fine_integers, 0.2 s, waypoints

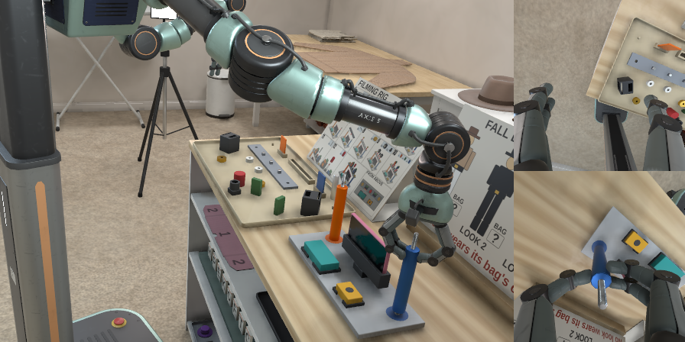R 342 -746 138, 0 2 -100, -37 93 2, 17, tips 0 -17 129, 12 17 131, -12 17 131. L 567 183 218, 0 0 -100, 0 -100 0, 126, tips 0 75 145, 12 -74 147, -12 -74 147. Base. Camera -386 -1187 643, 57 71 -41, 80 -60 8
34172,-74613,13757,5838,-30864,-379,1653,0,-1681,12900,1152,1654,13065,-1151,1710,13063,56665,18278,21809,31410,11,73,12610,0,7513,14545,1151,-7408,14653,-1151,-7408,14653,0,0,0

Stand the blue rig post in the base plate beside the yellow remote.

34118,-74593,13214,5830,-30859,-374,162,0,-469,12303,1152,367,12286,-1152,318,12181,56687,18276,21780,31407,13,78,12610,0,7516,14543,1152,-7410,14652,-1151,-7410,14652,2,13,-4
